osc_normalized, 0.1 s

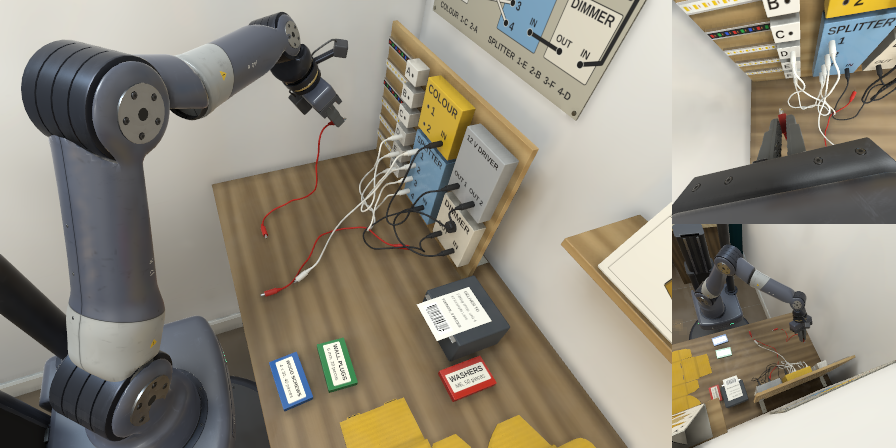R 509 395 250, 53 11 -84, 22 -98 1, 10. Base. Camera 267 -258 719, 24 61 -76, 94 -33 2

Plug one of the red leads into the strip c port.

[0.150, -0.018, -0.016, 0.002, -0.004, -0.088, 1.00, 0.000, 0.000, 0.000]
